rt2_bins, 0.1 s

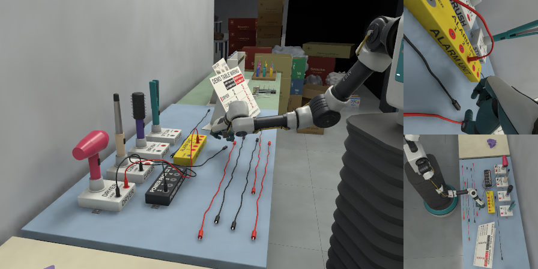R 396 -616 844, -34 -44 -83, 79 -61 0, 14, tips 17 27 106, 18 67 108, 6 43 74, -10 40 66, -22 39 60. Base. Camera 679 758 1379, -12 -93 -34, -99 13 0

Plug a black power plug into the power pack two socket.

0 128 128 122 128 128 127 219 128 128 128 128 128 128 128 128 128 128 128 128 128 128 128 128 128 128
